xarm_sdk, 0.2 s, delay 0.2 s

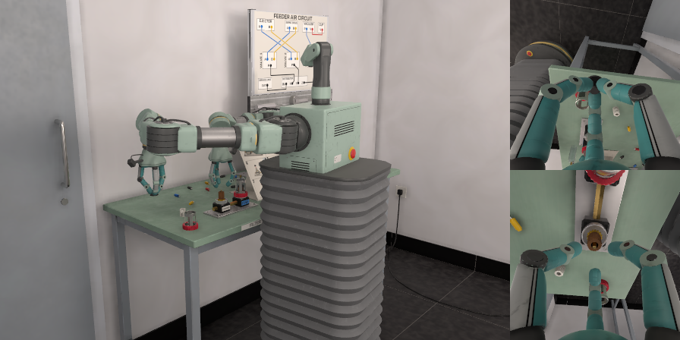R 449 36 128, 0 -1 -100, -87 50 0, 40, tips 0 -28 147, 24 14 147, -24 14 147. L 468 373 170, 0 -1 -100, 86 50 0, 7, tips 0 11 145, 10 -6 145, -10 -6 145. Base. Camera -776 1480 632, 57 -79 -23, -81 -59 0
right.set_servo_cartesian([449.3, 35.7, 128.2, 179.9, -0.4, -120.0])
right.set_gripper_position(238)
right.move_thumb(0.0, -28.1, 147.0)
right.move_index(24.0, 13.8, 146.9)
right.move_middle(-24.2, 14.0, 146.7)
left.set_servo_cartesian([467.8, 373.2, 170.3, -179.9, 0.4, 120.2])
left.set_gripper_position(42)
left.move_thumb(0.0, 11.0, 145.4)
left.move_index(10.3, -5.7, 145.4)
left.move_middle(-10.1, -6.1, 145.4)
base.move(0.0, 0.0, 0.0)

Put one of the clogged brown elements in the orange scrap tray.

right.set_servo_cartesian([449.6, 35.6, 121.5, 180.0, -0.1, -120.1])
right.set_gripper_position(239)
right.move_thumb(0.0, -28.3, 147.1)
right.move_index(23.9, 13.8, 146.9)
right.move_middle(-24.4, 13.6, 147.1)
left.set_servo_cartesian([469.4, 399.7, 173.9, -180.1, 0.1, 120.2])
left.set_gripper_position(144)
left.move_thumb(0.0, -13.0, 129.4)
left.move_index(-20.3, 11.7, 119.2)
left.move_middle(20.9, 11.0, 118.5)
base.move(0.1, 0.0, 0.0)
